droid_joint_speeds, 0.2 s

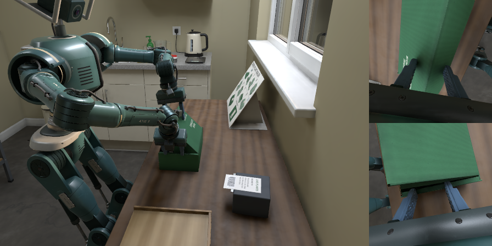R joints 86 46 -107 98 106 -49 -47, 461 -124 89, 1 48 -88, 100 -1 0, 54. L joints 82 20 -85 100 74 -92 -11, 449 24 165, 17 1 -99, -99 2 -16, 52. Torso joints 420. Base. Camera 619 -1022 618, -12 90 -41, 99 12 -2

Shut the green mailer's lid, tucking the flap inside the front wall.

[0.00, 0.00, 0.00, 0.00, 0.00, 0.00, 0.00, 0.51, -0.07, 0.08, -0.17, 0.32, -0.50, 0.15, 0.29, 0.56, 0.000, 0.000, 0.000, 0.00]
